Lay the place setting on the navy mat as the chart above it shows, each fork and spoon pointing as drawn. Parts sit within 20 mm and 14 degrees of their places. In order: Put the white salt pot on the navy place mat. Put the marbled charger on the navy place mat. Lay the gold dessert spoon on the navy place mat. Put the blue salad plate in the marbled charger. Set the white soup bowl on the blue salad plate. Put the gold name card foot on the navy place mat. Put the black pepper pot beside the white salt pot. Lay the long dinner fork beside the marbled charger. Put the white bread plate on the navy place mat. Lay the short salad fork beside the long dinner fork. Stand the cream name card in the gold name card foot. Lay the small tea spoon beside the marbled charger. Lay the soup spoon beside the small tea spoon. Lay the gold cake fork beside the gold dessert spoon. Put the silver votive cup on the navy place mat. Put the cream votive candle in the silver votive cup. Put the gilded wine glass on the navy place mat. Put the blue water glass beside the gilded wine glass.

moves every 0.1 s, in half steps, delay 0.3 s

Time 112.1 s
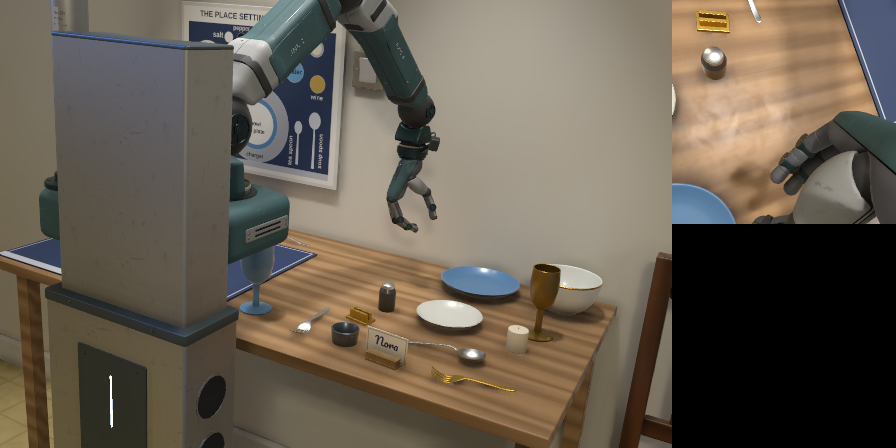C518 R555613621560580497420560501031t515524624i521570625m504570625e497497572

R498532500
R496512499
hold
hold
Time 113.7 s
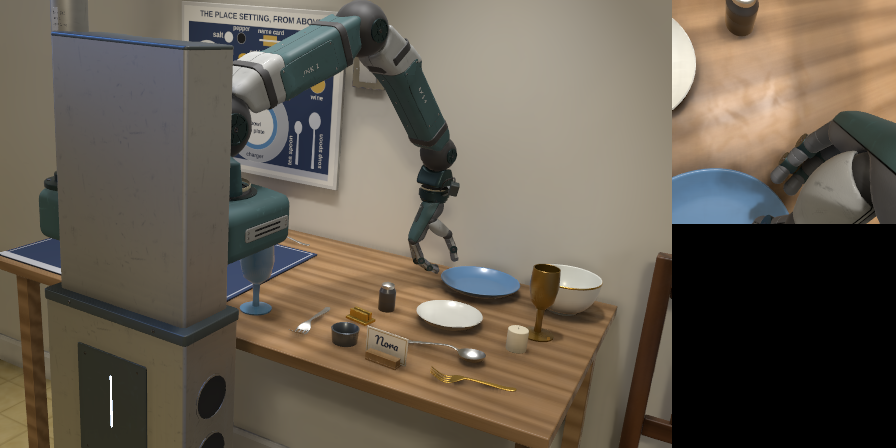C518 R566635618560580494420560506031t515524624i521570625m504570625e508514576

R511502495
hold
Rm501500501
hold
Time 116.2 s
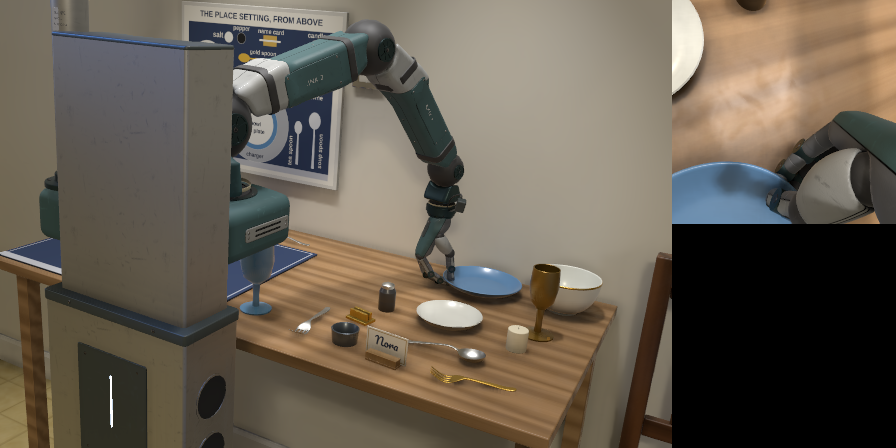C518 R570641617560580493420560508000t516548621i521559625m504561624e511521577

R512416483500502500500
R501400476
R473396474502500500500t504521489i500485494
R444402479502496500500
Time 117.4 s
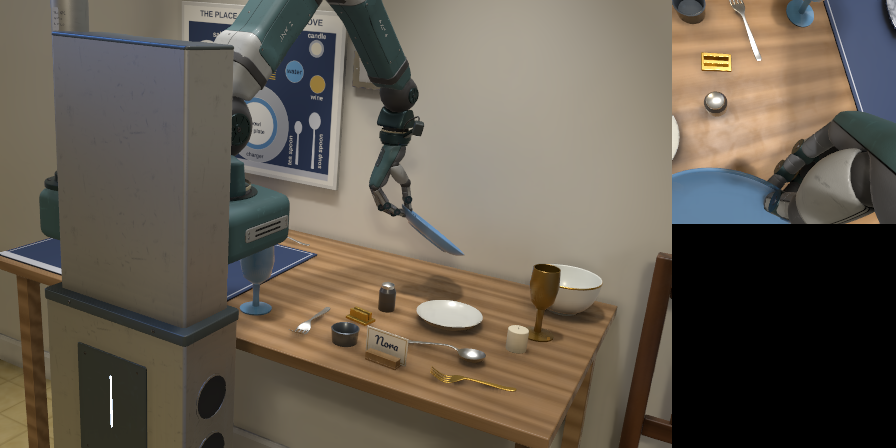C518 R538603612560580502420560496000t515545623i521558624m504560624e487484563

R375500496500470500500
R375500496498468500500
R377502496498468500500
R379502496500468500500
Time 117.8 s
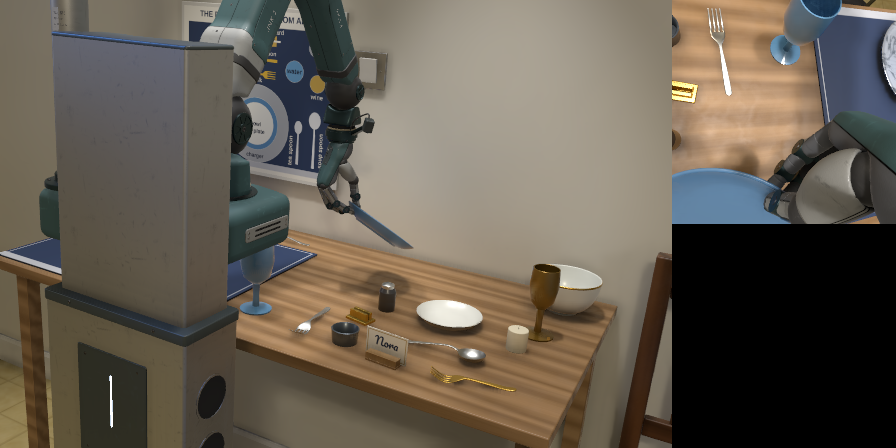C518 R511603612558580513422560481000t515545623i521558624m504560624e473477560

R383500497500466500500
R387500497500464500500
R392502496500466500500
R394502496500466498500t504523489i499487495
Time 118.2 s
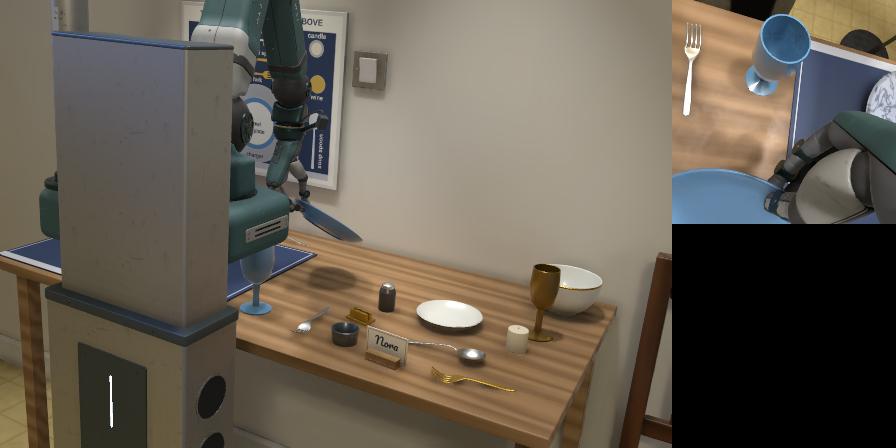C518 R482603612552581528430559460000t515545623i521558624m504560624e459472557

R398500497500466498500
R398502497500466498500
R397502499502464498500
R395502498502464498500
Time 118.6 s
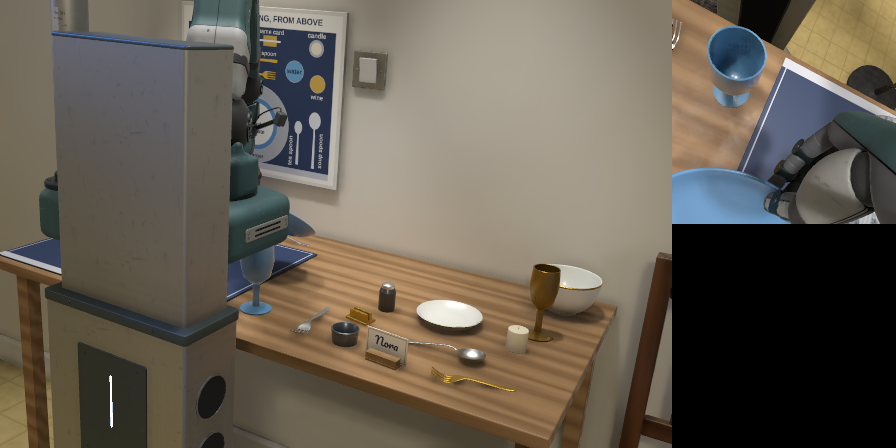C518 R462603612544581539440559446000t515545623i521558624m504560624e452471555

R393500498502466498500
R389502500500466498500
R385502499500466498500
R381504501502466498500
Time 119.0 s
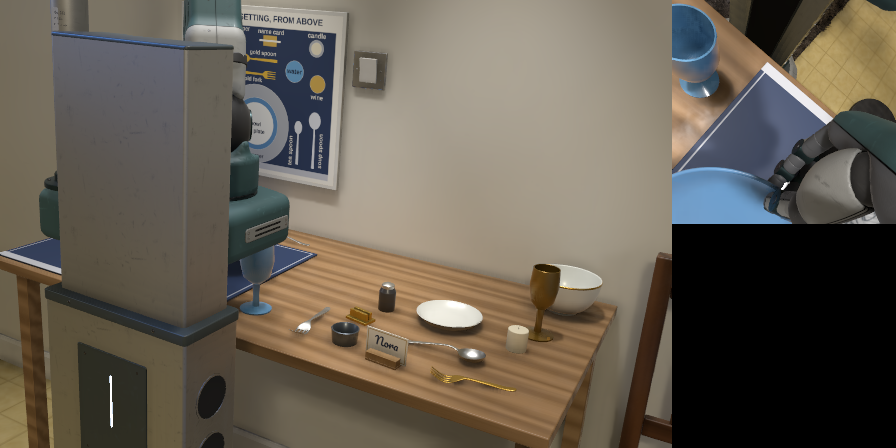C518 R439603612532581549456559432000t515545623i521558624m504560624e444471554

R379512500504466499500
R383524501502470498500
R404550506502478498500
R434572513502486498500
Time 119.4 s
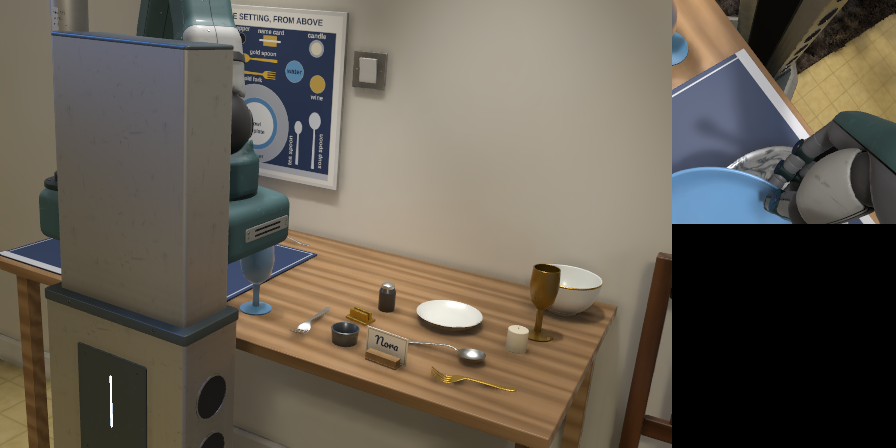C518 R414603612519581555474559423000t515545623i521558624m504560624e434473556

R471570520504496499500
R497552522504502499500
R504526513t504523488
R501508504502502498500
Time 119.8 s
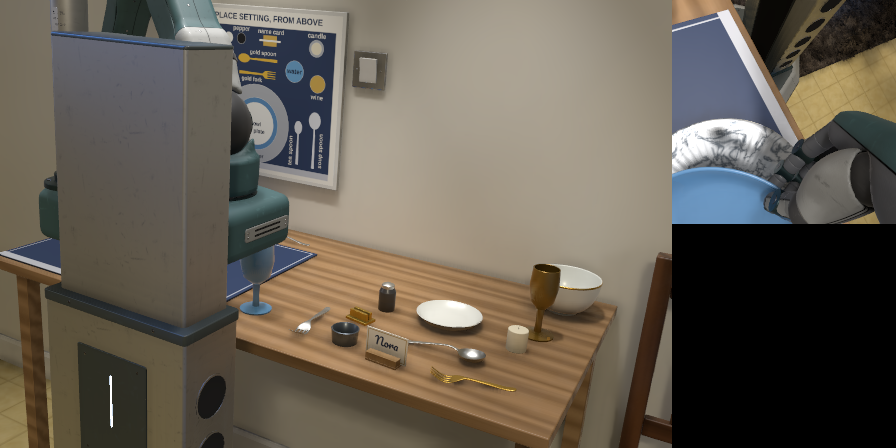C518 R396616615512581557484559420000t515545623i521558624m504560624e419483566

hold
hold
hold
R498500498504500499500
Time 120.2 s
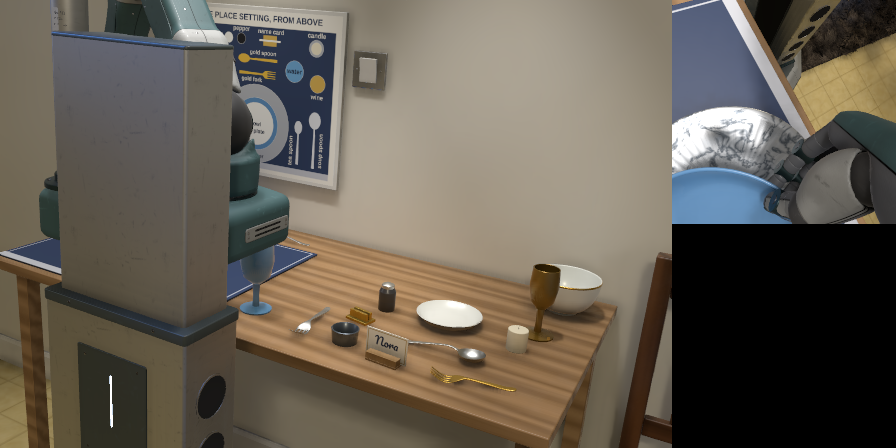C518 R397619617513581557483559421000t515545623i521558624m504560624e418486569

R499510496
R499528496
R497546490
R495558477
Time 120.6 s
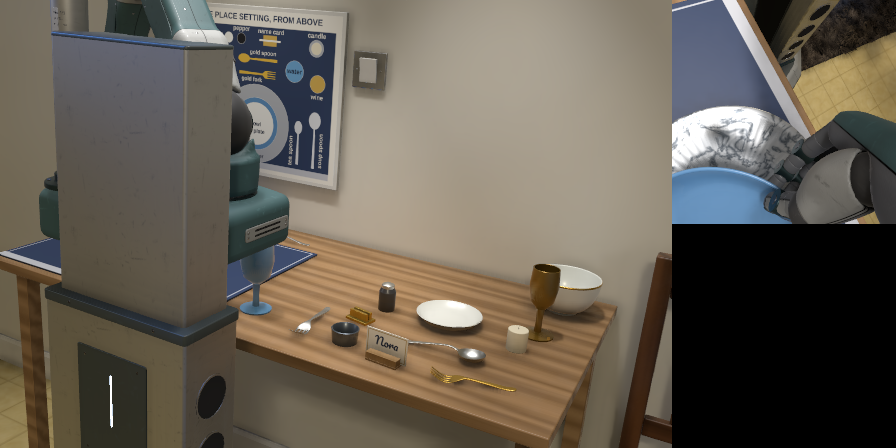C518 R397620617512581558483559421000t515545623i521558624m504560624e418486569

R494560471
R495556475t504523488i499485494m501494497
R496546483
R497532490
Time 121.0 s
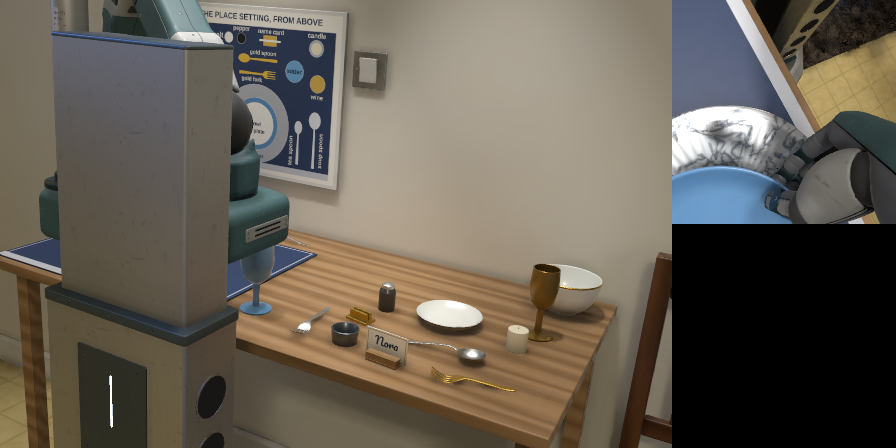C518 R396631614512581558483559421000t516547622i521559625m504560624e413493573

R499518492
Rt504521489i498483493
hold
hold
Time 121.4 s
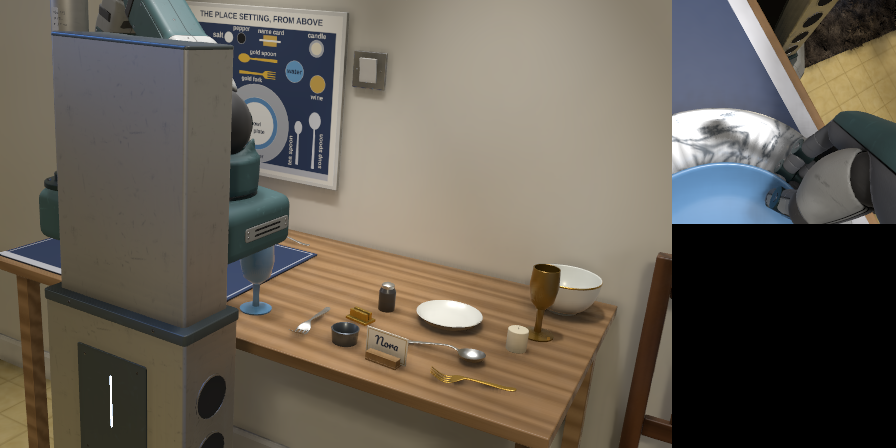C518 R395638612512581558482559421000t516548622i522559625m505560624e410497576

R500506498501500496500t503515493i500488496m500497499
R500504498t501505498i501496499m500499500
R501502496t500499500i500501500m500502500
R500502498t500497500i500503500m500504500
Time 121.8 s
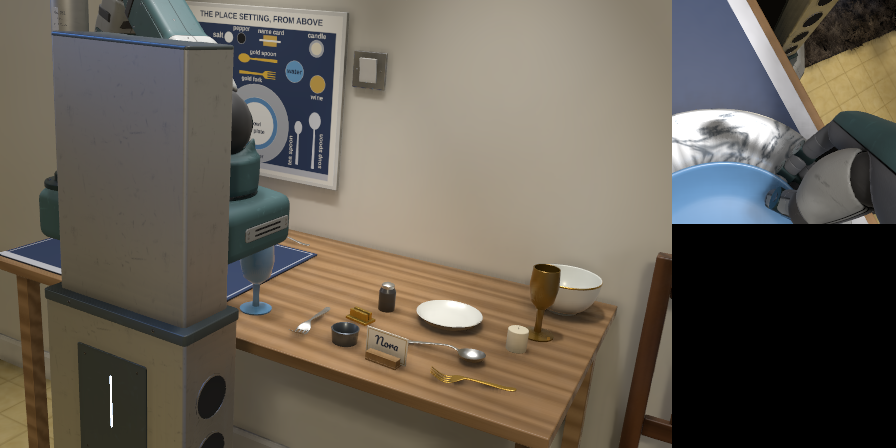C518 R396638611512581558483559421000t516547622i520559625m505559624e409497576

R500500498t500494500i500505500m500506500
R500498498t500480501i500513500m500515501
Rt499479501i500508500m500518501
R499498494t499486501i500504500m500518502
